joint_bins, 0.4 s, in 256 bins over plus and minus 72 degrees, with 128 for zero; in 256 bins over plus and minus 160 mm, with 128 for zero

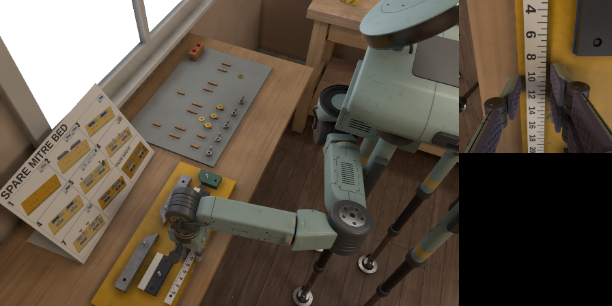R joints -111 99 85 97 81 94 -77, 473 459 39, 0 1 -100, 100 0 0, 29. Torso joints 596. Base. Camera 221 795 1007, 24 -57 -79, -92 -40 1

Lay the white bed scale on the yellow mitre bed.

128 131 123 126 125 133 129 63 128 128 128 128
